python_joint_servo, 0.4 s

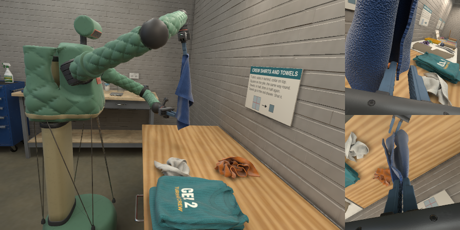R joints 116 39 -82 106 -75 103 -90, 702 -119 1451, 20 0 -98, 35 93 7, 4. L joints 62 40 -89 122 150 26 -87, 670 -106 1040, 54 -84 -3, -84 -54 -1, 22. Torso joints 754. Base. Camera 428 -1461 1387, 16 96 -24, 99 -15 7
right.servo_j([2.018, 0.688, -1.430, 1.847, -1.316, 1.796, -1.578])
right.gripper.move(0.004)
left.servo_j([1.077, 0.695, -1.558, 2.136, 2.618, 0.448, -1.525])
left.gripper.move(0.022)
torso.move(0.754)
base.move(0.000, 0.000, 0.000)

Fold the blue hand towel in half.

right.gripper.move(0.006)
left.gripper.move(0.000)
